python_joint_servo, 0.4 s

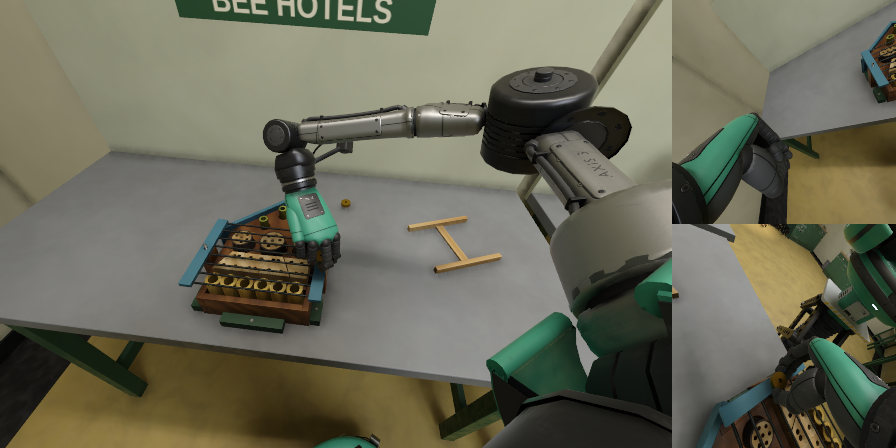R joints 102 40 -109 90 122 -100 -133, 407 -185 111, 0 1 -100, -100 0 0, 19, tips 14 27 124, 23 62 125, 6 60 125, -10 40 62, -21 39 56. L joints 89 98 -66 129 87 -69 24, 409 337 272, 0 0 -100, -99 16 0, 0, tips 22 -44 80, 17 -48 125, 6 -43 74, -10 -41 66, -22 -39 60. Torso joints 272. Base. Head -28 39. Camera 117 -40 510, 62 -37 -69, -47 -88 5
right.servo_j([1.780, 0.705, -1.909, 1.573, 2.136, -1.742, -2.324])
right.gripper.move(0.019)
right.move_thumb(0.014, 0.027, 0.124)
right.move_index(0.023, 0.062, 0.125)
right.move_middle(0.006, 0.060, 0.125)
right.move_ring(-0.010, 0.040, 0.062)
right.move_little(-0.021, 0.039, 0.056)
left.servo_j([1.559, 1.708, -1.150, 2.248, 1.527, -1.213, 0.417])
left.gripper.move(0.000)
left.move_thumb(0.022, -0.044, 0.080)
left.move_index(0.017, -0.048, 0.125)
left.move_middle(0.006, -0.043, 0.074)
left.move_ring(-0.010, -0.041, 0.066)
left.move_little(-0.022, -0.039, 0.060)
torso.move(0.272)
base.move(0.000, 0.000, 0.000)
head.move(-0.494, 0.684)

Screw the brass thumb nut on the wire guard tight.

right.servo_j([1.790, 1.003, -1.905, 1.739, 2.261, -1.299, -1.633])
right.gripper.move(0.003)
right.move_thumb(0.017, 0.047, 0.118)
right.move_index(0.022, 0.051, 0.122)
right.move_middle(0.005, 0.051, 0.121)
right.move_ring(-0.010, 0.041, 0.058)
right.move_little(-0.021, 0.039, 0.054)
left.servo_j([1.561, 1.708, -1.148, 2.248, 1.528, -1.216, 0.417])
left.move_thumb(0.022, -0.045, 0.080)
left.move_middle(0.006, -0.044, 0.075)
left.move_ring(-0.010, -0.041, 0.067)
head.move(-0.493, 0.683)
